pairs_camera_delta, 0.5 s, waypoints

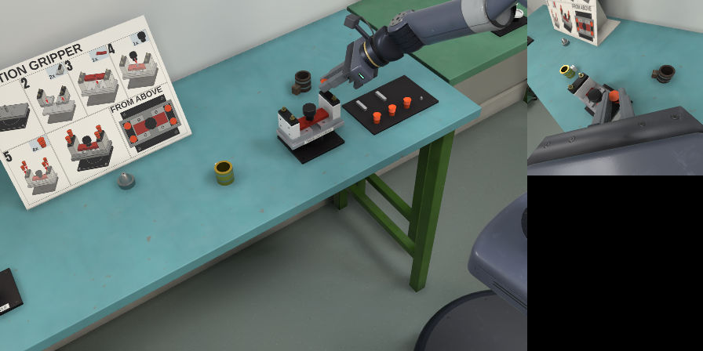R 141 -210 1400, -70 38 61, 18 -73 66, 16. Base. Camera 1030, -9 -68 -73

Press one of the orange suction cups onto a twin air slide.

position x=+1 y=+7 z=+7 rotation rx=+0.0 ry=+0.0 rz=+0.0 grip=-16 | base forward=+0 left=+0 turn_left=+0.0
